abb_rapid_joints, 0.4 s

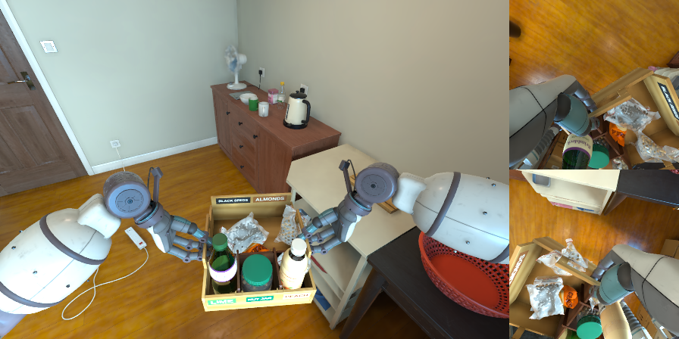R joints 79 51 -80 111 93 -71 132, 574 -66 1003, -21 86 -48, 9 -47 -88, 4, tips 20 52 151, 29 75 154, 5 78 154. L joints 25 49 -14 126 72 -94 145, 519 196 1006, 19 -86 -47, 11 -46 88, 6, tips 20 -49 152, 28 -74 153, 4 -76 153. Torso joints 546. Base. Head 8 36. Camera 147 11 1541, 80 11 -59, 14 -99 0
T_ROB_R: MoveAbsJ [79.2,51.3,-79.7,110.7,92.9,-71.5,132.3], vmax, fine, tool0;
T_ROB_R: g_MoveTo 3.7;
T_ROB_R: Set_thumb [20.1,52.5,151.1];
T_ROB_R: Set_index [29.1,75.2,153.9];
T_ROB_R: Set_middle [4.9,77.9,153.9];
T_ROB_L: MoveAbsJ [24.8,48.5,-14.3,126.2,72.2,-94.4,145.4], vmax, fine, tool0;
T_ROB_L: g_MoveTo 5.7;
T_ROB_L: Set_thumb [20.0,-48.8,151.9];
T_ROB_L: Set_index [28.3,-73.9,153.2];
T_ROB_L: Set_middle [4.3,-76.0,153.4];
Set_torso [546.4];
Set_base [0.0,0.0,0.0];
Set_head [8.1,36.0];

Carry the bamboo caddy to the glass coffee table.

T_ROB_R: MoveAbsJ [79.3,51.8,-79.4,110.7,93.6,-71.6,132.2], vmax, fine, tool0;
T_ROB_R: g_MoveTo 0.0;
T_ROB_R: Set_thumb [26.0,77.6,140.0];
T_ROB_R: Set_index [29.0,54.5,145.3];
T_ROB_R: Set_middle [5.5,64.9,148.8];
T_ROB_L: MoveAbsJ [24.3,49.0,-13.5,126.5,72.8,-94.3,145.4], vmax, fine, tool0;
T_ROB_L: g_MoveTo 0.3;
T_ROB_L: Set_thumb [23.4,-71.9,142.9];
T_ROB_L: Set_index [29.0,-52.7,144.0];
T_ROB_L: Set_middle [5.6,-63.1,147.5];
Set_torso [547.3];
Set_base [4.5,1.5,2.1];
